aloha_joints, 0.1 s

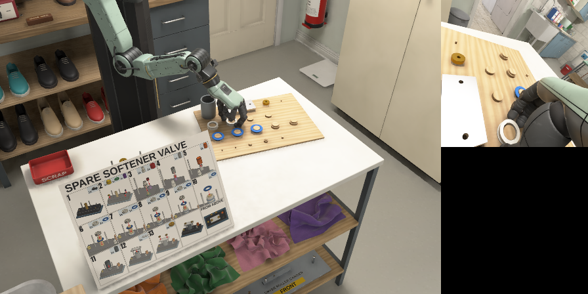R joints -71 14 100 2 -76 -2, 246 558 27, 0 0 -100, 28 96 -1, 40, tips 21 26 148, 31 86 150, 8 83 150, -14 52 68. Torso joints 631. Base. Camera 1536 791 1042, -73 -16 -66, -20 98 -1
[-1.239, 0.236, 1.737, 0.028, -1.333, -0.042, 0.34, 0.021, 0.026, 0.148, 0.031, 0.086, 0.150, 0.008, 0.083, 0.150, -0.014, 0.052, 0.068, 0.631, 0.000, 0.000, 0.000]

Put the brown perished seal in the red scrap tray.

[-1.239, 0.244, 1.759, 0.028, -1.363, -0.041, 0.43, 0.020, 0.023, 0.148, 0.031, 0.090, 0.150, 0.008, 0.089, 0.149, -0.014, 0.051, 0.073, 0.631, 0.000, 0.000, 0.000]
